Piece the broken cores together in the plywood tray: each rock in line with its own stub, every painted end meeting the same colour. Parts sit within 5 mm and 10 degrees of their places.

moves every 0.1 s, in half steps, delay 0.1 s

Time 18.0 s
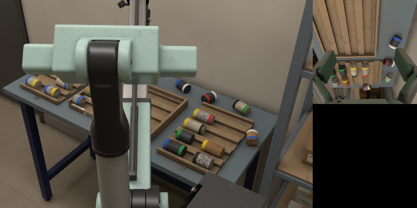C537 R482698635500600500555500583096e483649611

hold
B503500500
B510500498
B520500496
B530500495
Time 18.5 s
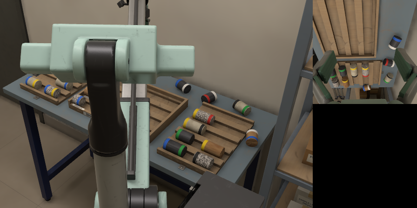C537 R481698637500600500556500583096e481649613

B540500493
B549500492
B556500490
B562500489
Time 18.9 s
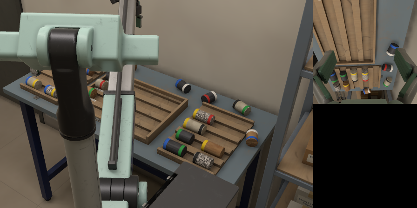C537 R470698648500600500557500582096e469649624

B566501488
B570502488
B572502487
B572503487
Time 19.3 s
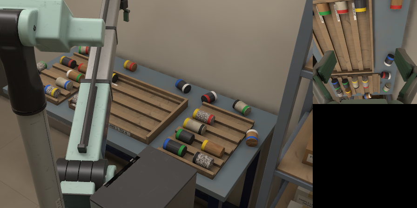C537 R454698664500600500560500580096e453649640

B570504488
B568504488
B564504489
B558505490
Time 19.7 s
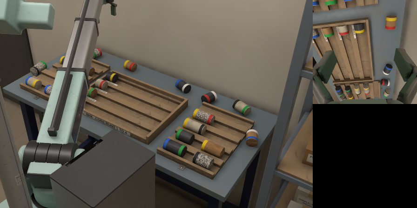C537 R438698680500600500563500578096e437649656

B551505491
B543504492
B534503494
B524502496
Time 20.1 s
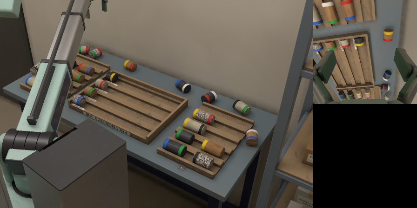C537 R427698691500600500565500576096e426649666

B514502497
hold
hold
hold
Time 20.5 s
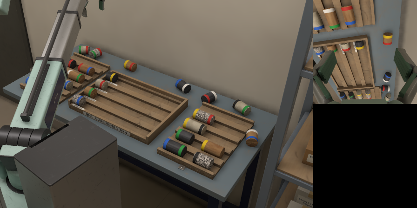C537 R426698692500600500565500576096e424649668

hold
hold
hold
R488516486500500500464
R475536467500498500500
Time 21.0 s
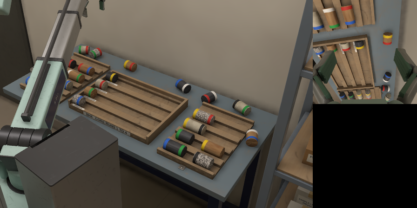C537 R426698692500600500565500576096e423649668

R453564440500496500500
R440586420
R428604405500494500500
R421610398
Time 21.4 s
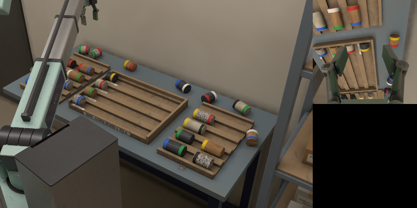C537 R418711680500600500563500577060e416660656

R418614394500494500500
R420614394500494500500
R420614394500494500500
R420612394500494500500
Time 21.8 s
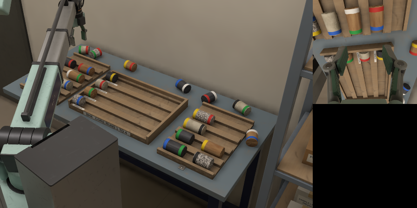C537 R404730663500600500561500579060e404677638

R418612392500494500500
R418608392500494500500
R416598389500494502500
R416584391498494502500
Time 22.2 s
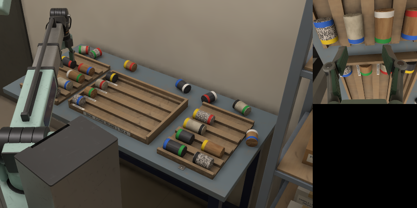C537 R391748646501600500558499581060e392693620

R428560405
R443540425498496500500
R466520456500498500500
hold
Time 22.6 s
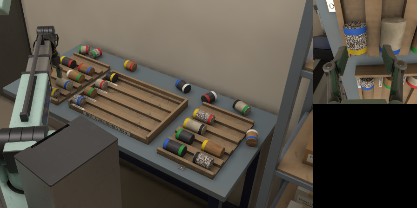C537 R381756632500600500556500583060e384701607

R495502493
hold
hold
hold
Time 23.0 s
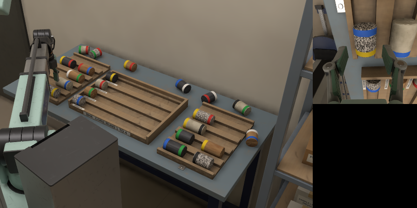C537 R380756631500600500556500583060e383701606

R500522502
R499544504
R499562504
R498562502
R500544500
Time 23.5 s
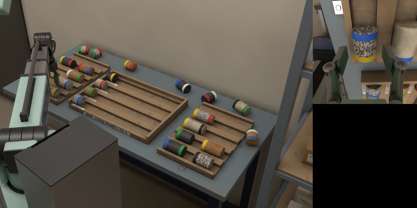C537 R380763632500600500556500583060e383708607

hold
hold
R500500500500500500475
hold
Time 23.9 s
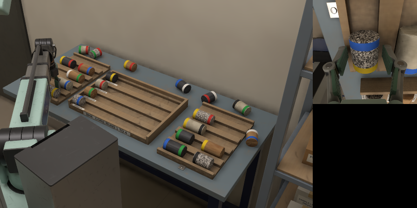C537 R380767632500600500556500583060e383710607

hold
hold
hold
hold
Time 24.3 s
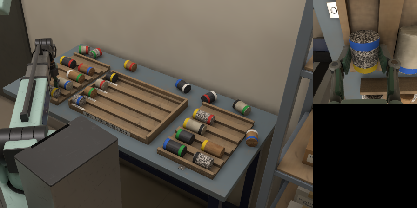C537 R380767632500600500556500583046e383710607

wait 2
R500474500
R504446497
R519414489
R539400476
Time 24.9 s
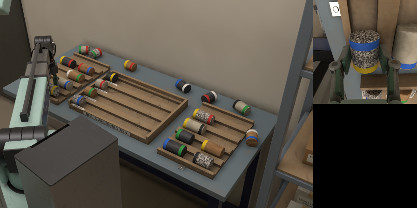C537 R380761631500600500556500583046e384704606

R579414457
R612442438
R641472424
R652492416
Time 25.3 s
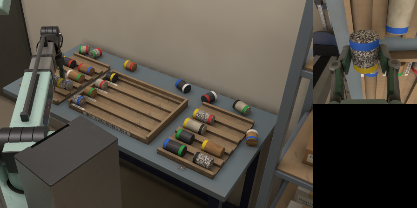C537 R396749623500600500556500583046e397695598

R652508416
R644518419
R620522433
R590522449
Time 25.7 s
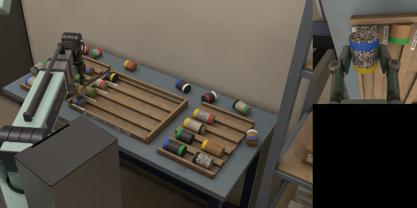C537 R420752610499600500556500583046e417697585

R552514470
R526508486
hold
hold
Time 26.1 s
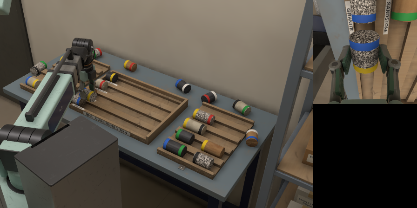C537 R427754606500600500556500583046e422699581

hold
R498516502
R496534503
R494556503
R492564503
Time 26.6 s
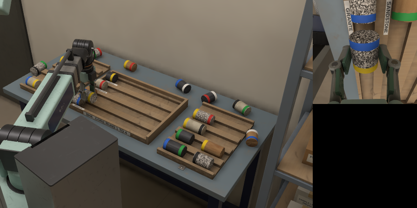C537 R426757606500600500556500583046e422703582

R492558503
R493544505
R495524505
R496512503500500500513
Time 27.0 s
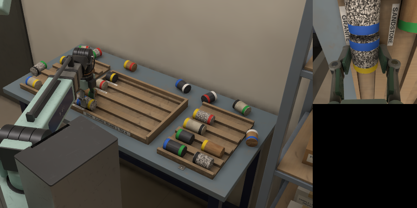C537 R425766607500600500556500583046e421710582

hold
hold
hold
hold
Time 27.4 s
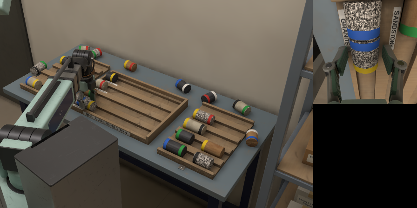C537 R425767607500600500556500583060e421710582

hold
R502474500
R506448499
R529422494
R561416489
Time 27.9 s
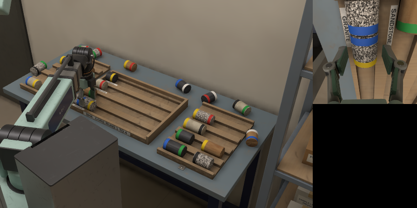C537 R426761607500600500556500583060e421704582

R605434483
R640460476
R662484473
R673494469
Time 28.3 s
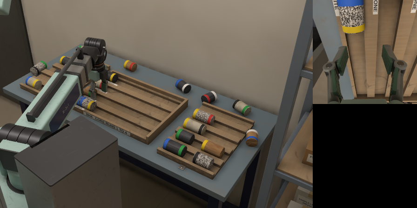C537 R449752603499600500556500583060e438697580

R675498469
R677500469
R678502471
R678502471
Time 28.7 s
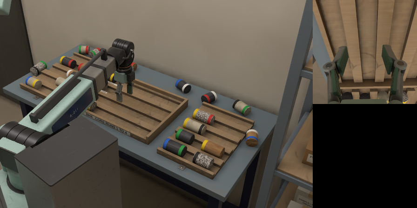C537 R474752599499600500556500583060e462697577

R680502471
R679500469
R677500469
R678500471
